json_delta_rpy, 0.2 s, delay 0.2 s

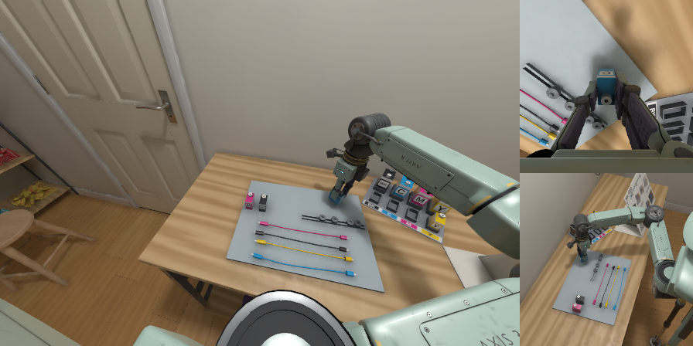R 696 -102 64, 1 0 -100, 80 -59 0, 23. Base. Head 19 43. Camera 235 27 523, 69 24 -68, 33 -95 0

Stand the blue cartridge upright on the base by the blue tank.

{"arm": {"position": {"x": 3.7, "y": -15.5, "z": 4.8}, "rotation": {"roll": 0.0, "pitch": 0.1, "yaw": 8.1}, "grip": 0.12}}
